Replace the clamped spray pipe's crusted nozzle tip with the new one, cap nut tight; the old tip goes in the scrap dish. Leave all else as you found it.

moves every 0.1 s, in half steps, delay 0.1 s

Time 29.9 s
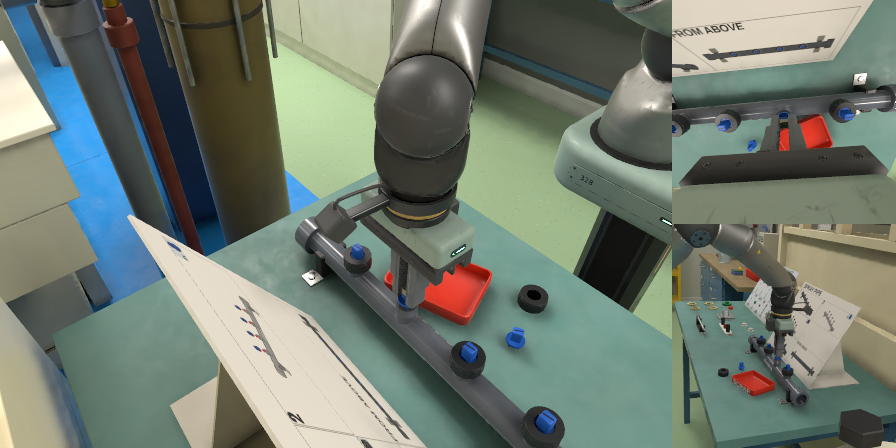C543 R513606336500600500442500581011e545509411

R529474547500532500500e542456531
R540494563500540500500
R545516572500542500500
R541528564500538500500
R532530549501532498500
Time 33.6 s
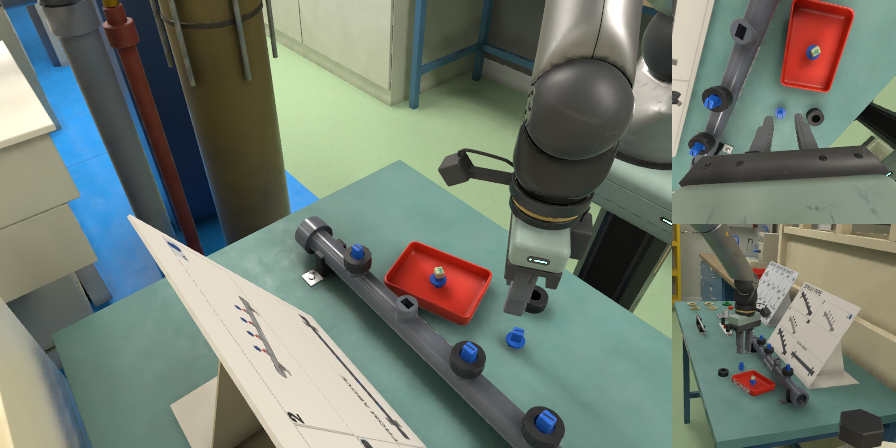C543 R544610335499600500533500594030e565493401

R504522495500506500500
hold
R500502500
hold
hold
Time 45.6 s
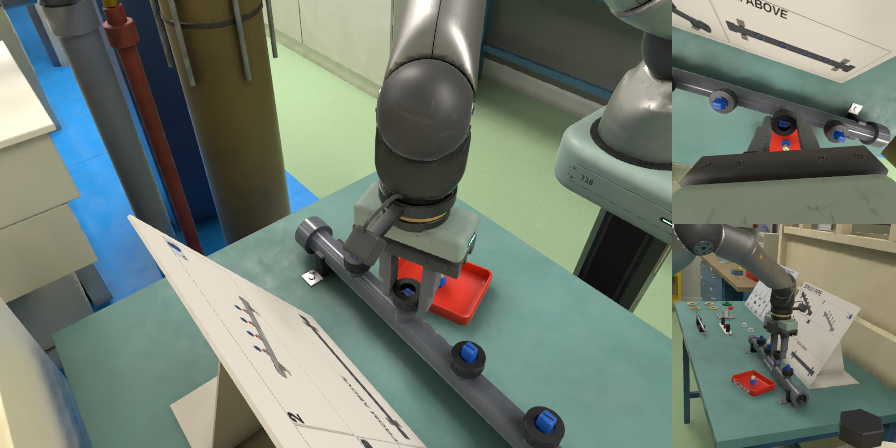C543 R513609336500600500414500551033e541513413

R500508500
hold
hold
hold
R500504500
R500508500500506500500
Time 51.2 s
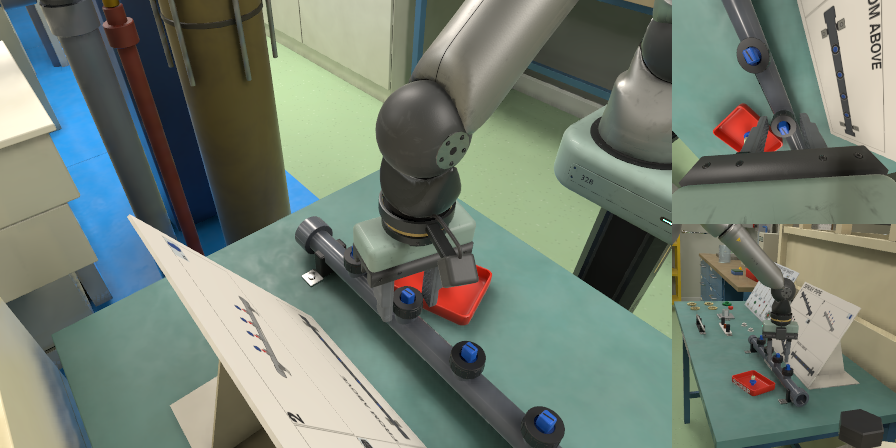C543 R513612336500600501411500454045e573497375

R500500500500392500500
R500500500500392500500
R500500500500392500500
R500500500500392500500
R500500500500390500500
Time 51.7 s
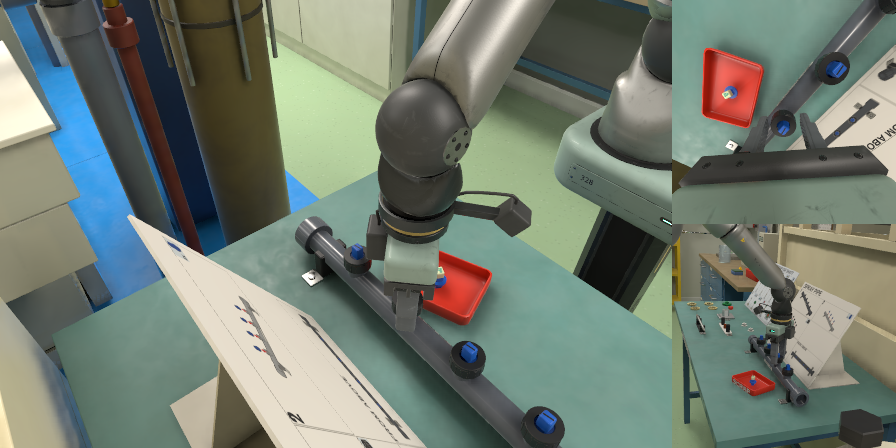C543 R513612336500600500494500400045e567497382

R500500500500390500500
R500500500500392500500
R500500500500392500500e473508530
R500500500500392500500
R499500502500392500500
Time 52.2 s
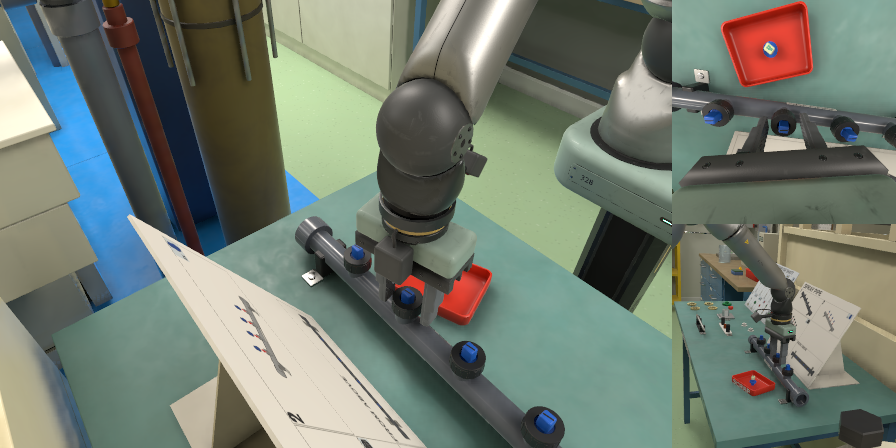C543 R513612336500600500583500445045e561498390

R500500500500392500500
R500500500500392500500
R500500500500392500500
R500500500500392500500
R500500500500392500500
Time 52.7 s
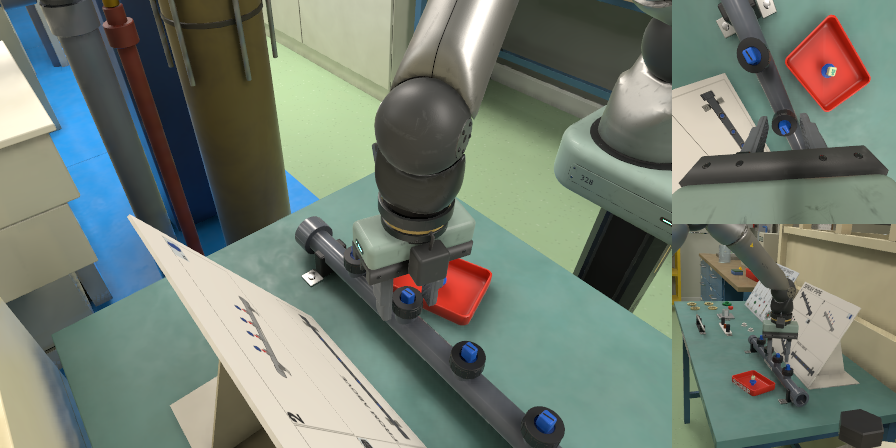C543 R513612336500600500590500544045e555501397

R500498500500392500500
R500500500500392500500e469522532
R500500500500390500500
R500500500500390500500
R501500498500392500500
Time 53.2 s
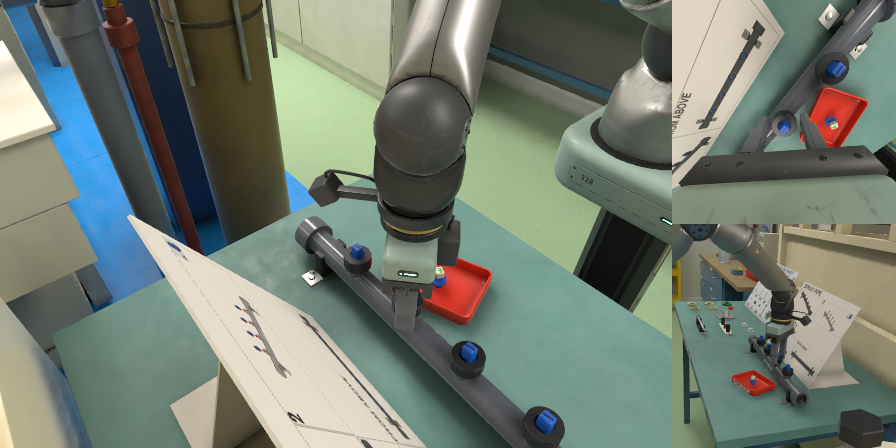C543 R513612336500600500507500600045e547506405

R500500500500392500500
R500500500500392500500
R502500501500400500500
R500502500500438500500
hold
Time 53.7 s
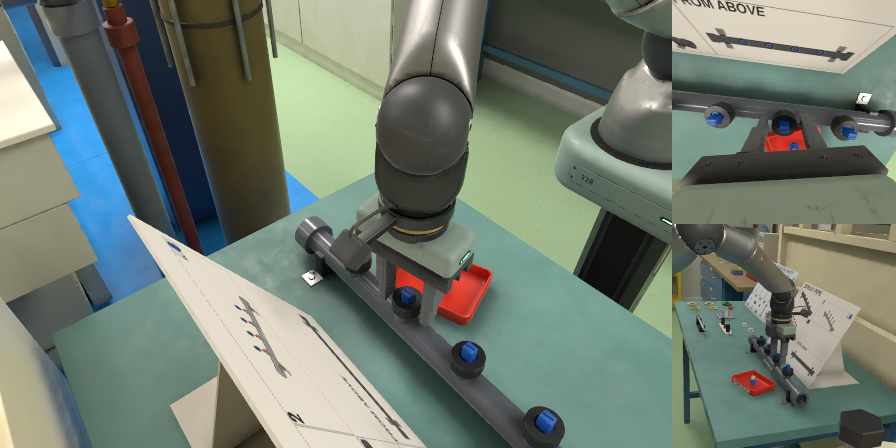C543 R513612336500600500419500559045e541513412

R500500500498498499500
hold
R500500500500500500500
R500500497500500500460
R500500500500500500460
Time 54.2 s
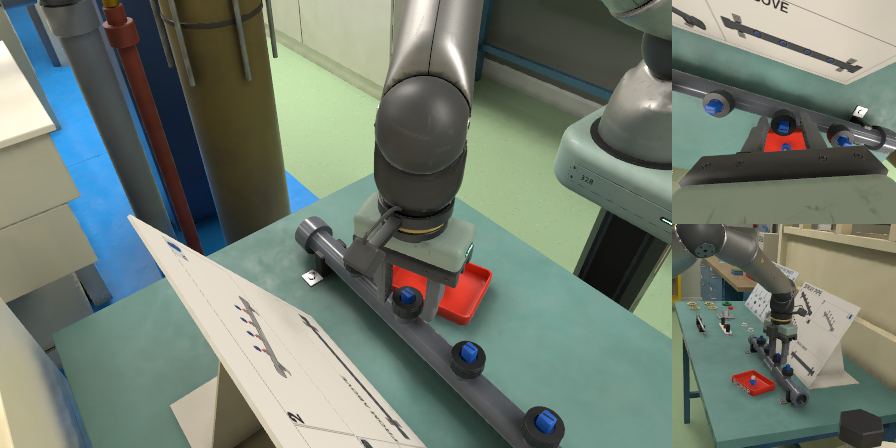C543 R513612336500600500414500551045e540514413

R499500502500500500460
hold
R500500500500508500500
R502500501500546500500e508492491
R502500501500588500500
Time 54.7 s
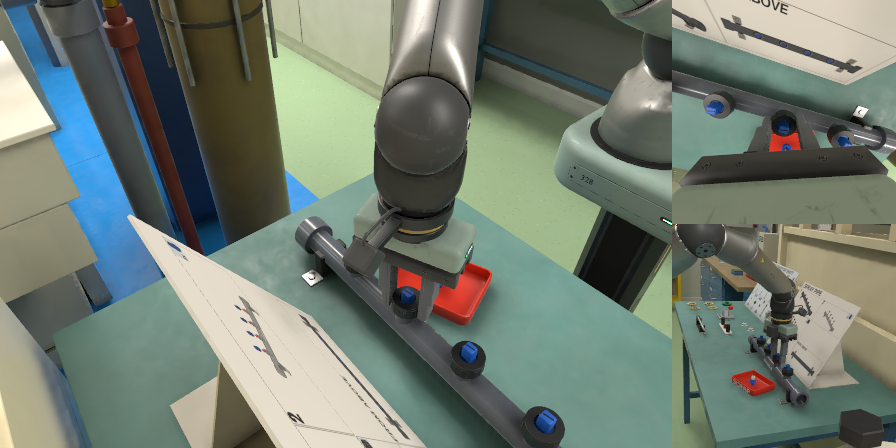C543 R513612336500600500415500553033e540513413

R502500501500606500500
R502500501500608500500
R502500501500610500500
R502500501501610498500
R501500498501608498500
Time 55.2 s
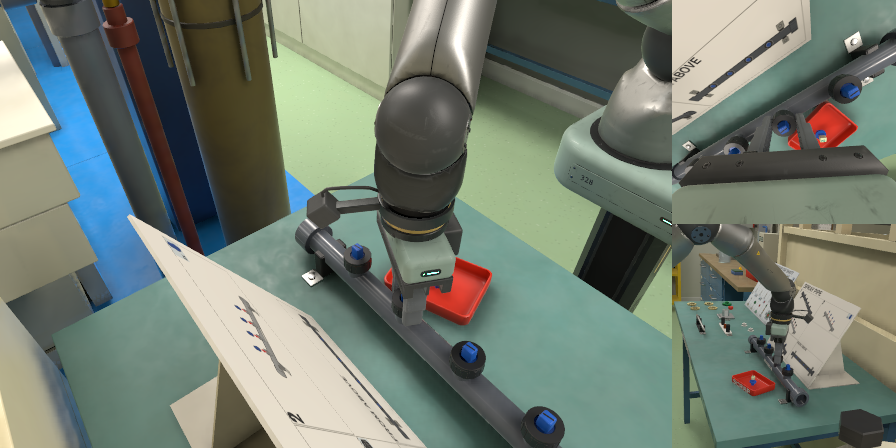C543 R513612336500600500493500600033e547507406

R501500498500608500500
R501500498500610500500e523484475
R501500498500610500500
R501500498500608500500
R501500498500608500500
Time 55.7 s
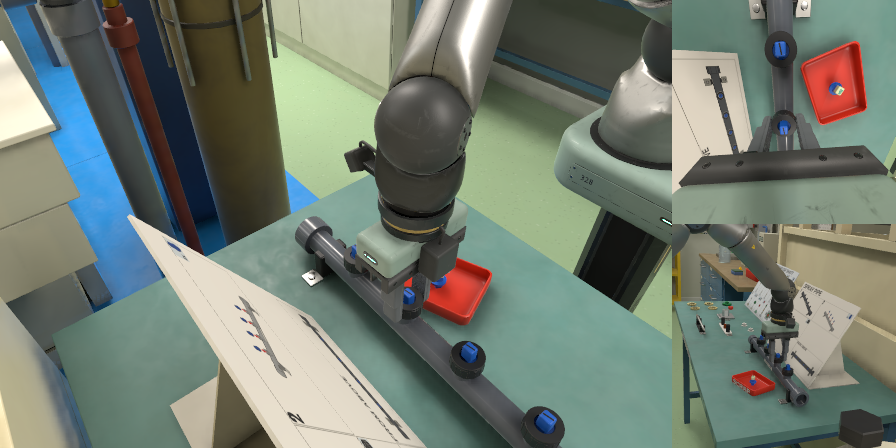C543 R513612336500600500583500556033e554502399

R500500497500608500500
R500500497500608500500
R500500497500608500500
R500500497500610500500
R498500499500610500500
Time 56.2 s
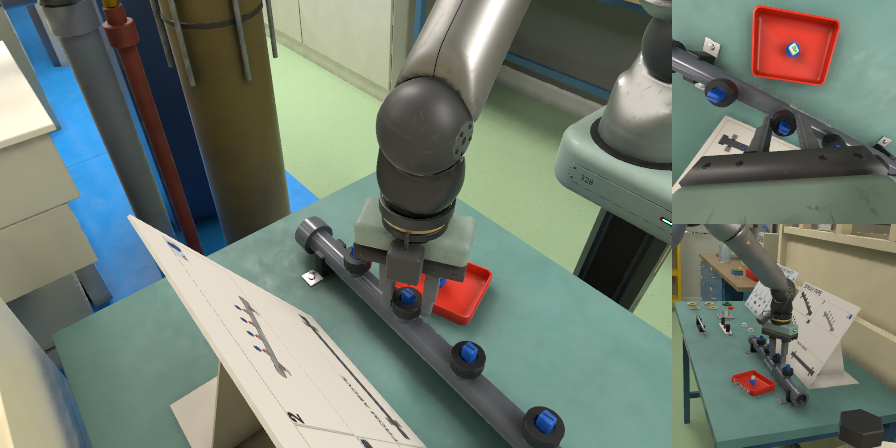C543 R513612336500600500590500457033e560498391

R498500499500608500500
R498500499500608500500
R498500499500610500500e515498478
R498500499500610500500
R498500499500608500500
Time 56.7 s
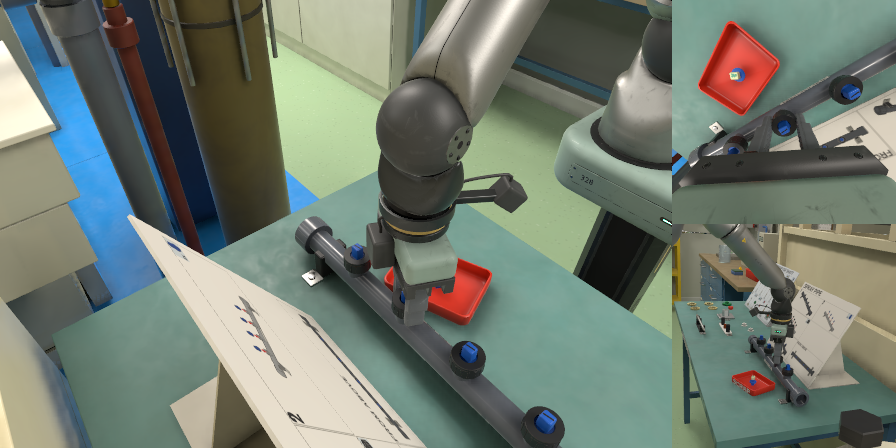C543 R513612336500600500508500400033e566497383

R497500500500608500500
R497500500500608500500
R497500500500610500500
R497500500500610500500
R499500502502608501500
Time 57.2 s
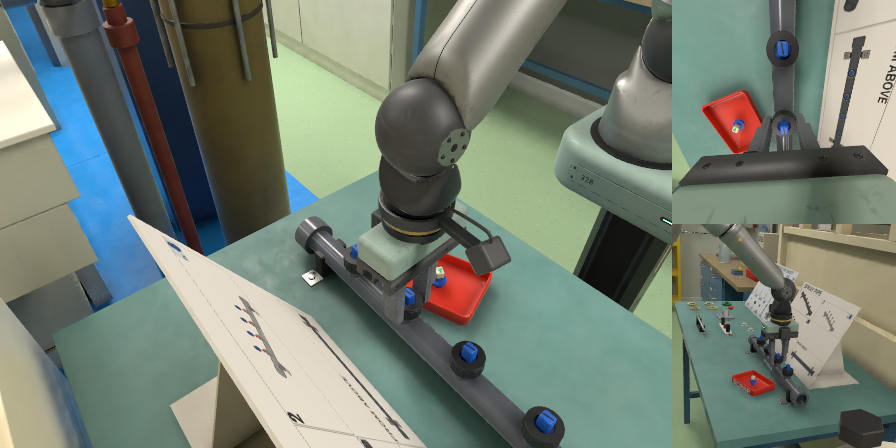C543 R513612336500600500418500443033e571497376

R499500502502608501500
R499500502500608500500
R499500502500608500500
R499500502501610498500e517508475
R500500500501602498500
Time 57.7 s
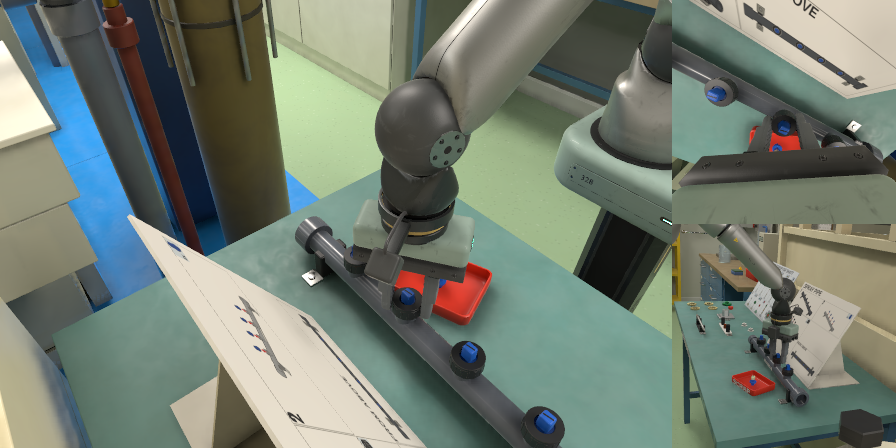C543 R513612336500600499409500541033e577498369

R500500500500562500500
R500500500500520500500
hold
hold
R500500500500500500512
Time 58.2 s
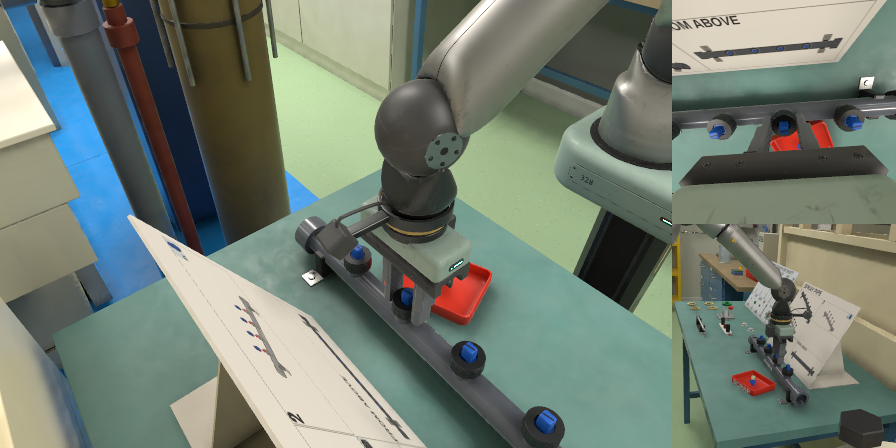C543 R513612336500600500439500579033e580500365

hold
hold
hold
R502500501500476500500
R502500501500432500500
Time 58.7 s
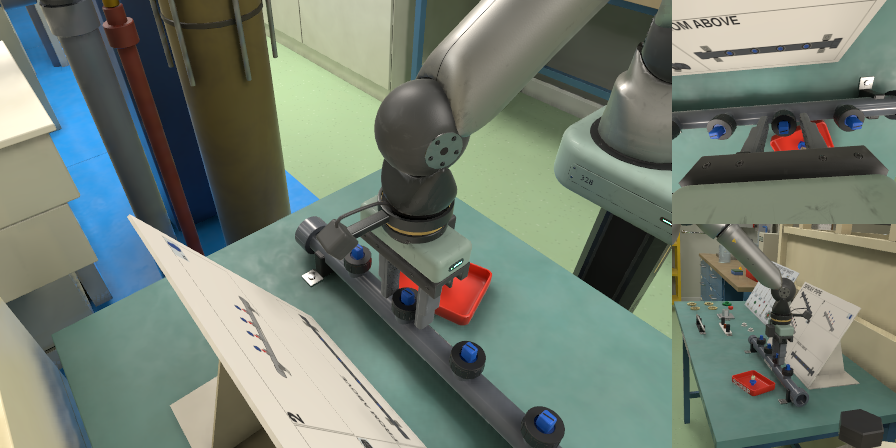C543 R513612336500600500437500578045e580500365

R500500500500402500500
R498500499500394500500
R500500500500394500500
R500500500500394500500
R500500500500392500500
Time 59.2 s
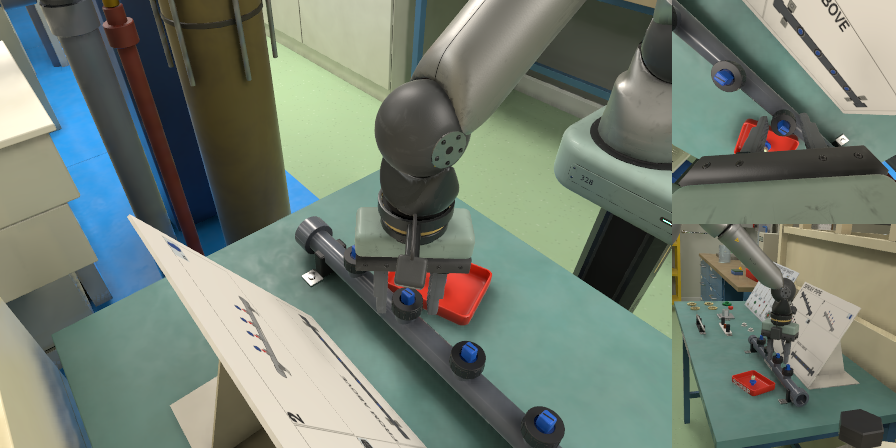C543 R513612336500600500400500496045e575498371

R500500500500392500500
R500500500500394500500e475498531
R500500500500394500500
R499500502500394500500
R500500500500394500500
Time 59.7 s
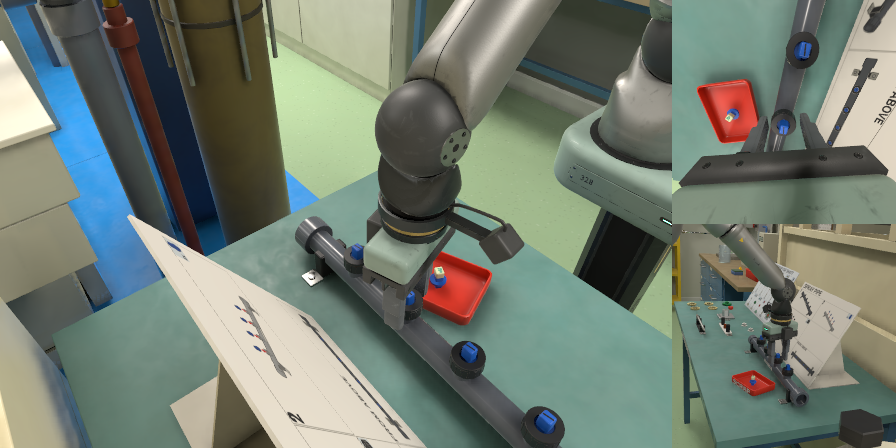C543 R513612336500600500451500413045e569497379

R500500500500392500500
R500500500500392500500
R500500500501394498500
R500500500501394498500
R500500500500394500500
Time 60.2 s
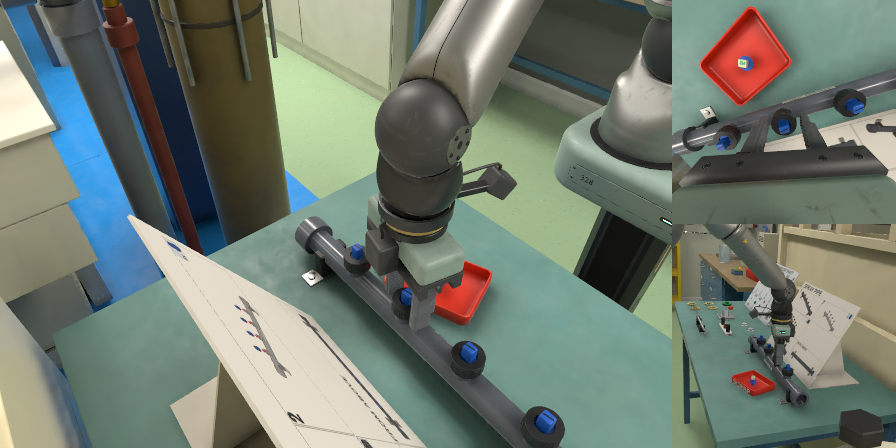C543 R513612336500600500550500413045e564498386

R502500501500394500500
R500502500500392500500
R500500500500392500500e472510532
R500500500500394500500
R500500500500394500500
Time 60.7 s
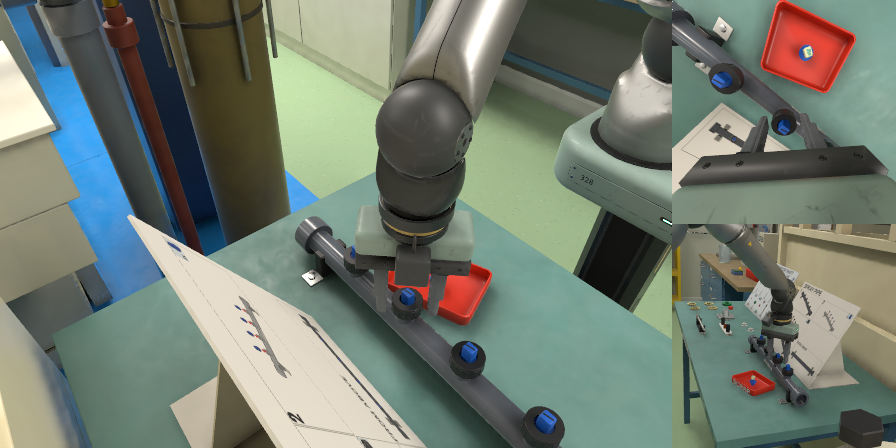C543 R513612336500600500600500498045e558500393

R500500500500394500500
R500500500500394500500
R500500500500392500500
R500500500500392500500
R500502500500394500500
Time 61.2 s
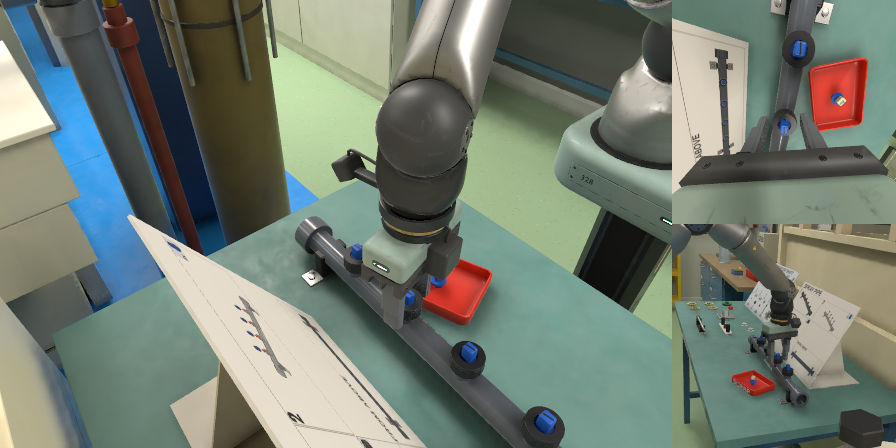C543 R513612336500600500554500584045e552503401

R500502500500394500500
R500500500500394500500
R500500500500394500500e469528532
R500500500500394500500
R500500500500394500500
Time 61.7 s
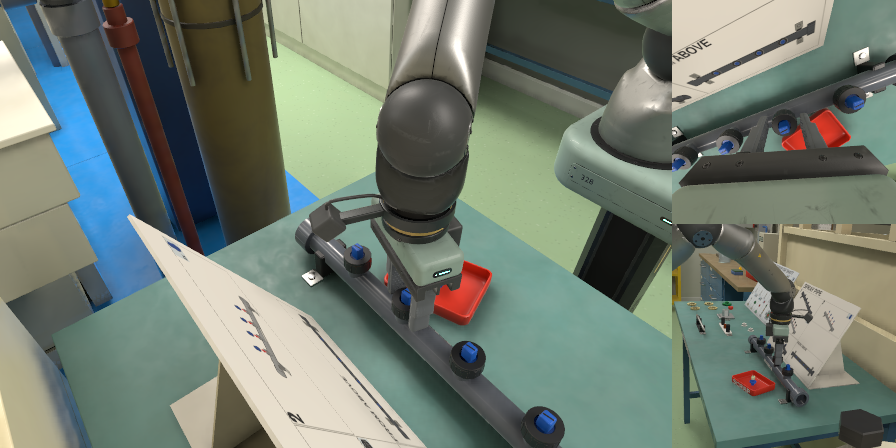C543 R513612336500600500456500590045e544509408

R500500500500418500500
R500502500500460500500
R500500500
hold
hold
R500500500500500500460
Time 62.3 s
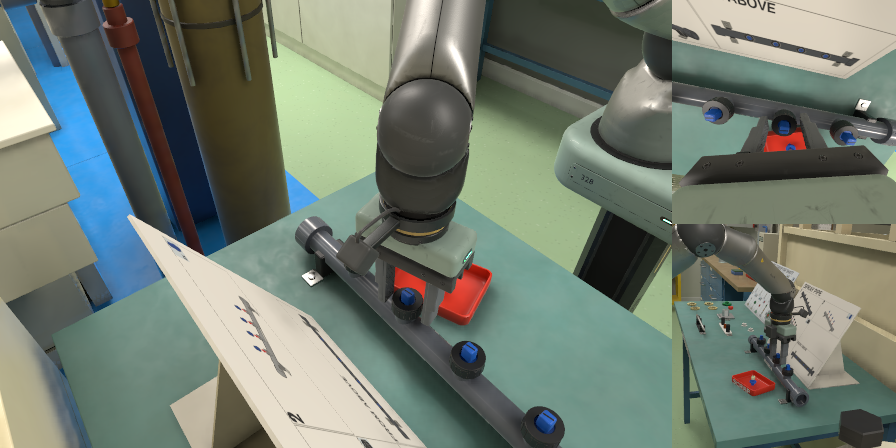C543 R513612336500600500419500559045e540513412

R500500500500500500460
R500500500500500500466
hold
R500500500500526500500
R500500500500568500500
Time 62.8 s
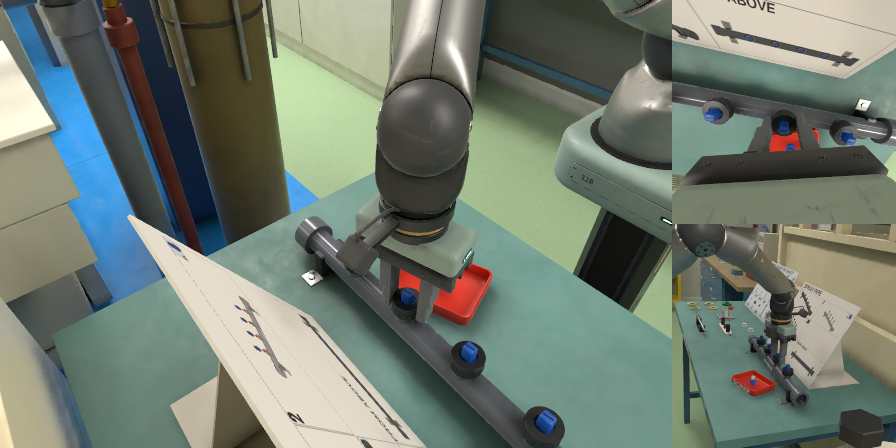C543 R513612336500600500421500561033e540513412

R500500500500598500500
R500502500500608500500
R500502500500608500500
R500502500500606500500
R500502500500606500500e522484476
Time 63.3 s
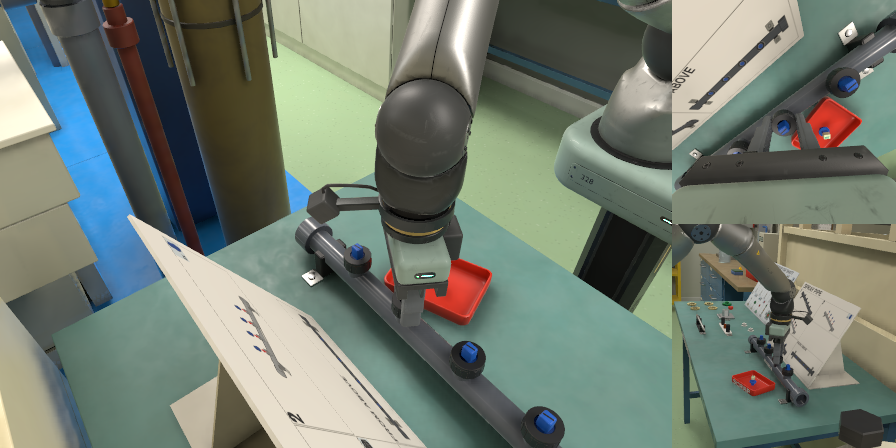C543 R513612336500600500503500600033e547507406

R500502500500608500500
R500500500500608500500
R500500500500608500500
R500500500500606500500
R500500500500606500500
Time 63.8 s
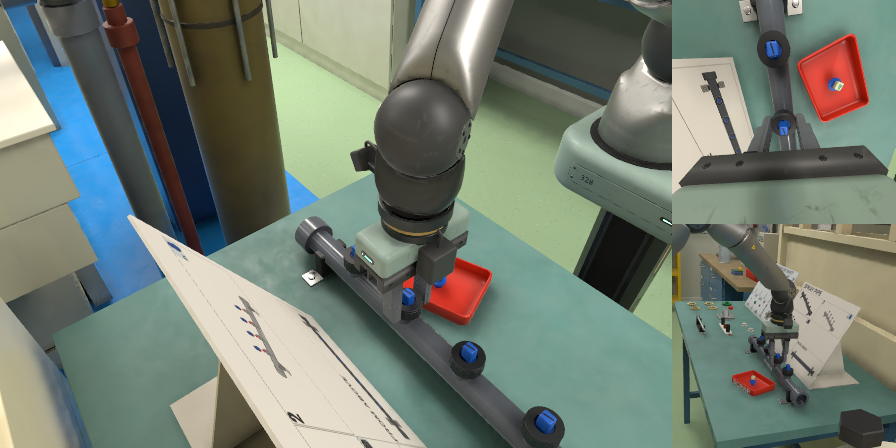C543 R513612336500600500587500549033e553502399

R498502499500608500500
R498500499500608500500
R498500499500606500500
R498500499500606500500
R498500499502608501500
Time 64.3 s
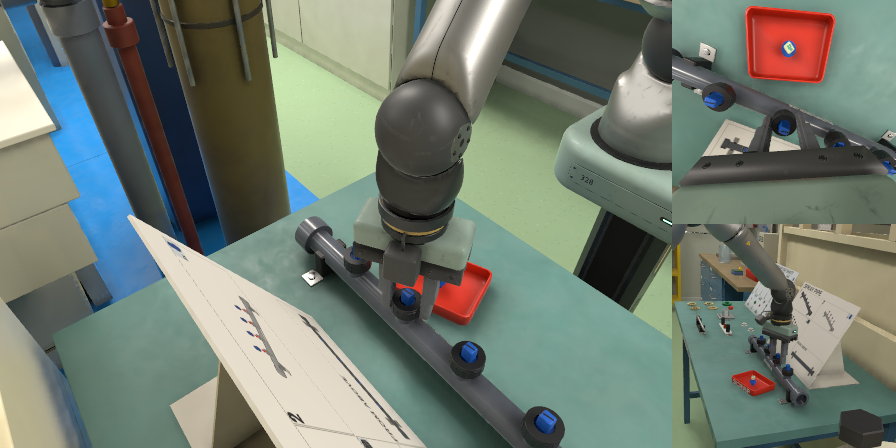C543 R513613336500600500587500451033e560499391

R498500499500608500500e516496477
R498500499500608500500
R498500499500606500500
R498500499500606500500
R498500499500608500500
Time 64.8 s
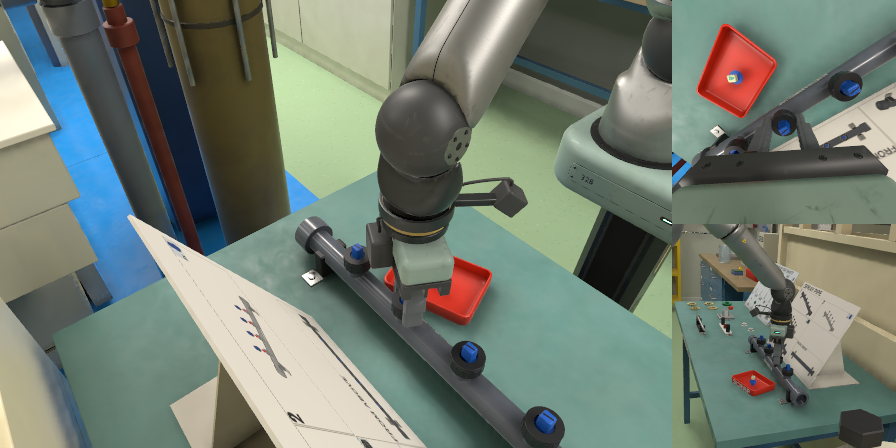C543 R513613336500600500503500400033e565497384

R498500499500608500500
R498500499500608500500
R498500499500608500500
R500500500500606500500
R500500500501606498500
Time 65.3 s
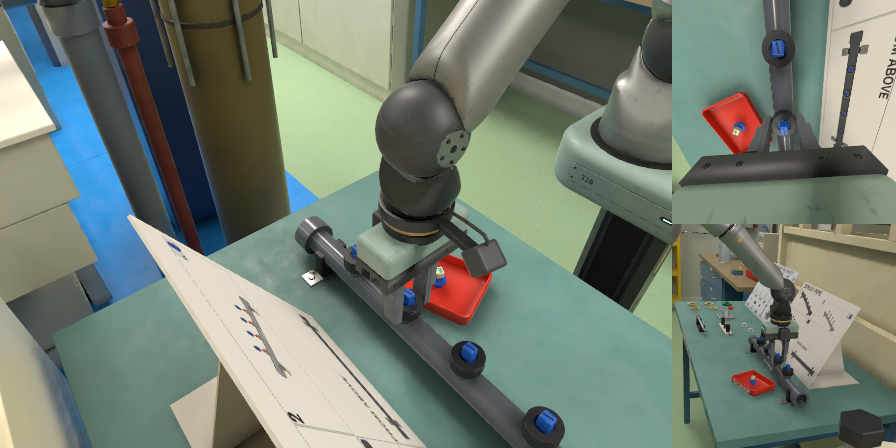C543 R513613336500600499416500446033e571497376

R500500500501608498500e516506477
R500500500501600498500
R500500500501588498500
R500500500501578498500
R499500502500570500500
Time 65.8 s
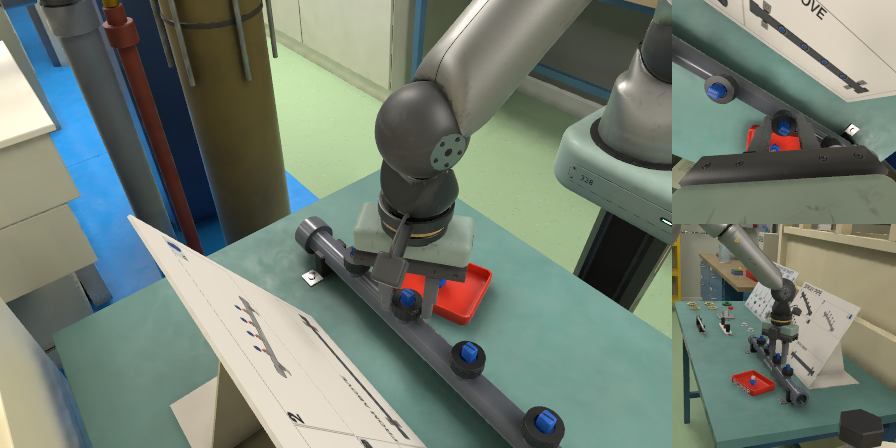C543 R513613336500600500406500533034e576498370

R500500500500562500500
R500500500500554500500
R500502500500544500500
R500502500500536500500
R500502500500528500500
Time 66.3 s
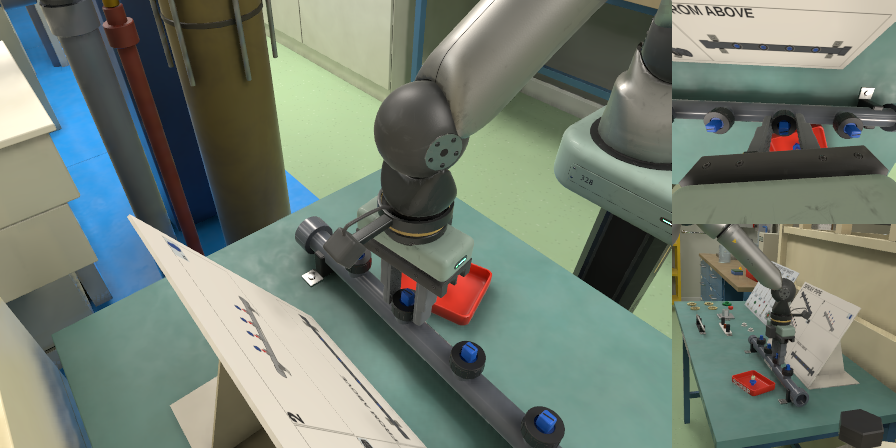C543 R513613336500600500432500573033e579500366

hold
hold
R502500501500506500519
hold
hold
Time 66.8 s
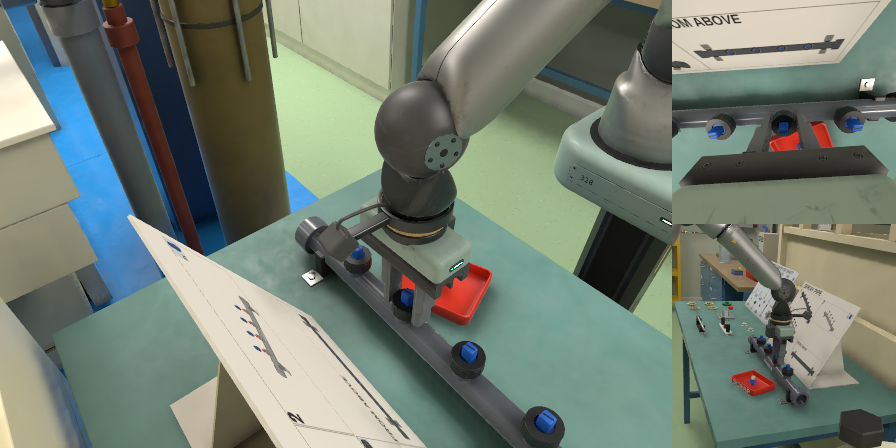C543 R513613336500600500438500579050e580500365

hold
R500498500
R500484500
R500466500500500500540
R500448500500500500540
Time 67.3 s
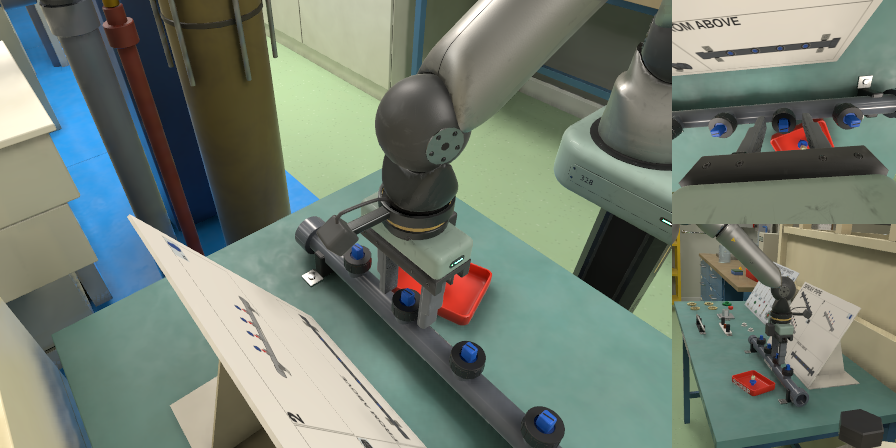C543 R513610336500600500439500580054e580499366

R500438500500500500540
R500432500
R500430500
R500436500
R500446500
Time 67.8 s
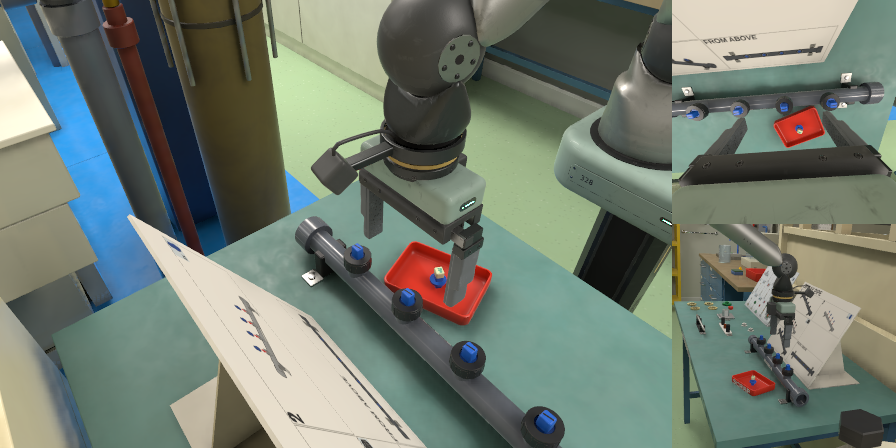C543 R513593336500600499439500580109e586493371

R500458500
R500472500
R500484500
hold
R500500500
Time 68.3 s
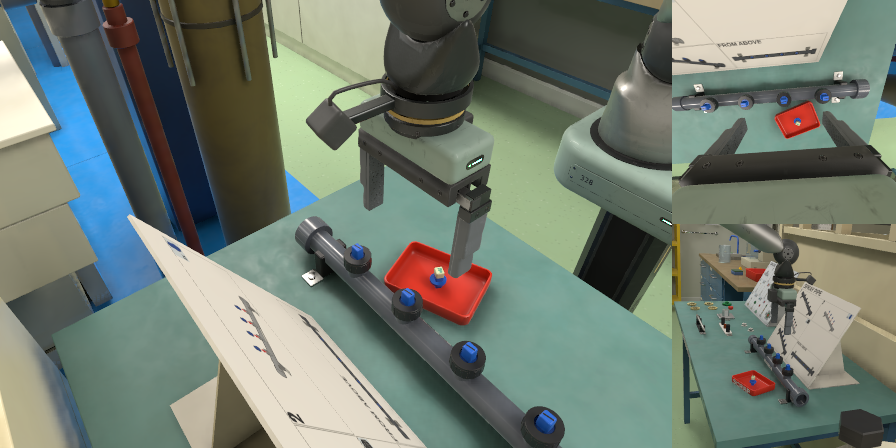C543 R513584336500600499439500580109e588491374

hold
hold
hold
hold
hold
